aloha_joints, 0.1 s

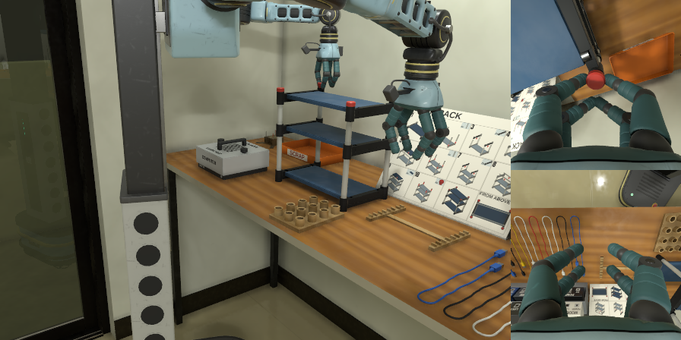R joints 89 81 -105 114 83 -75 -77, 403 -361 1061, 0 0 -100, -37 93 0, 32, tips 19 -24 131, 19 24 131, -19 24 131, -19 -24 131. L joints 70 61 -74 90 -98 88 117, 502 338 1089, -1 -3 -100, 2 100 -3, 18, tips 19 17 129, 19 -17 131, -19 -5 127, -19 4 126. Torso joints 882. Base. Camera -92 -1131 1297, 22 92 -31, 97 -23 1
[1.219, 1.069, -1.290, 1.577, -1.706, 1.531, 2.036, 0.16, 0.019, 0.017, 0.129, 0.019, -0.017, 0.131, -0.019, -0.005, 0.127, -0.019, 0.004, 0.126, 1.548, 1.410, -1.825, 1.992, 1.449, -1.317, -1.347, 0.29, 0.019, -0.024, 0.131, 0.019, 0.024, 0.131, -0.019, 0.024, 0.131, -0.019, -0.024, 0.131, 0.882, 0.000, 0.000, 0.000]

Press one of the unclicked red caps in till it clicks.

[1.207, 1.066, -1.295, 1.572, -1.714, 1.514, 2.033, 0.02, 0.019, -0.008, 0.117, 0.019, 0.024, 0.103, -0.019, 0.022, 0.107, -0.019, -0.023, 0.106, 1.548, 1.410, -1.825, 1.991, 1.449, -1.318, -1.347, 0.29, 0.019, -0.024, 0.131, 0.019, 0.024, 0.131, -0.019, 0.024, 0.131, -0.019, -0.025, 0.131, 0.882, 0.000, 0.000, 0.000]
